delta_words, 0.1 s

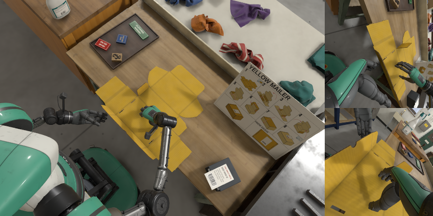R -5 1164 343, 3 100 -3, -71 5 71, 80, tips 15 -1 124, 21 96 125, 4 93 125, -12 95 122, -28 96 107. L -233 1099 326, 95 12 -30, -8 -81 -58, 96, tips 15 12 123, 23 -106 124, 4 -107 126, -12 -107 122, -28 -104 102. Base. Camera 1183, 5 94 34, 100 -5 0

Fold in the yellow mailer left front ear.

R right 1 down 14 near 3 tipnear 2 tipright 1 open 4t500500500i500500500m500508502r500500500 L left 3 down 9 away 42 tipnear 2 ccw 1 tipleft 3t500500500i498500500m500500500r500500500 B500500500
